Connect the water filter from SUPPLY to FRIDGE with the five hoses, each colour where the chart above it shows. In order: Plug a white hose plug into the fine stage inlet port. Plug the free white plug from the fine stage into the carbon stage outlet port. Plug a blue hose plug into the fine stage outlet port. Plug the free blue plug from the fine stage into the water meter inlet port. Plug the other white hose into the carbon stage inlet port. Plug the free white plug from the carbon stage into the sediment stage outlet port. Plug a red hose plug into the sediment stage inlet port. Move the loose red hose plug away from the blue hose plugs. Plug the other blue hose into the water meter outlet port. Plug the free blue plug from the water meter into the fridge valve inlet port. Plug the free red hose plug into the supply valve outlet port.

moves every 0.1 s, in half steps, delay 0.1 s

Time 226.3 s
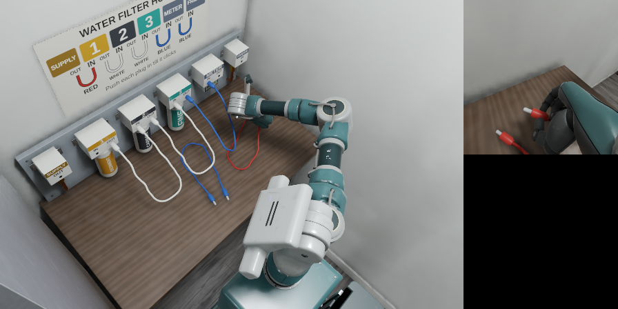C556 R550762474496586551599509493002t518534606i518558607m506544564r490541557l479540552e593690414

R443428428504472512500t503523485i505478484
R443430428506472511500t503524484i505477483r499501499
R443430428507472512500r500502499
R444428430507474512500
R444428430506474513500
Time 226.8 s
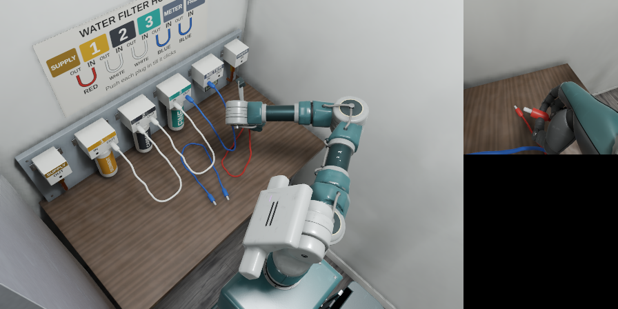C556 R535744456474582552597519518002t518535606i519558607m506545563r490542556l478541551e600686411

R441428429506472513500
R441430429504472512500e492476499
R441428429506472511500t503522485i505479484e490470500
R441428429507472512500i505478484
R443428428507472512500t502519488i504481487m500501499l500501499
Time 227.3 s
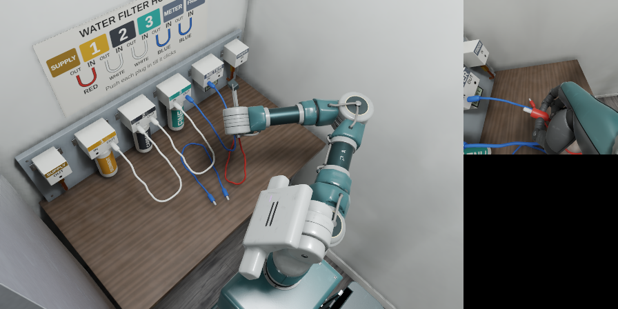C556 R520726439454575547587527541002t518535606i519558607m506545563r490543556l478541551e599680411

R444430430506472513500t502515491i503485490
R442430431504472512500t502513493i503487492
R442430431506472511500i503486492
R441428429507472512500t501513493
R441430429507472512500t501511494i502488493e469460497
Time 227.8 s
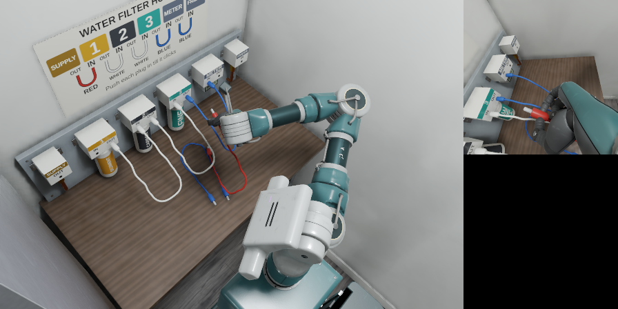C556 R505708422437567538572533561002t518535606i518558608m506546562r490543556l478542550e592673412

R442430431506472513500e469458494
R442428431507472512500l500500501e469458494
R442428431506472513500
R441430432507472512500
R441430432507472512500
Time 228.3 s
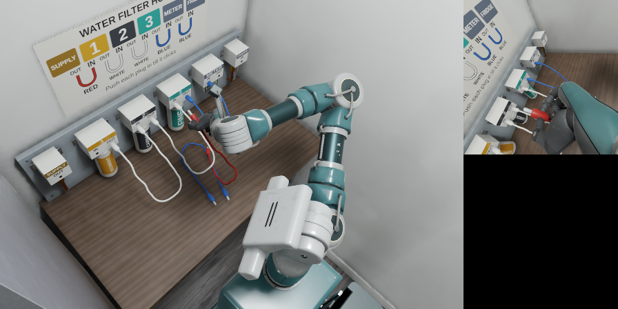C556 R490690405422558525551535578003t517534606i518558608m506546562r490543556l478542551e583662411

R439430431507472512500
R441428429506472513500e466464486
R442430431506472513500e466464483
R442438434506472511500
R444452440506474508500t502512494i503487493m500499501
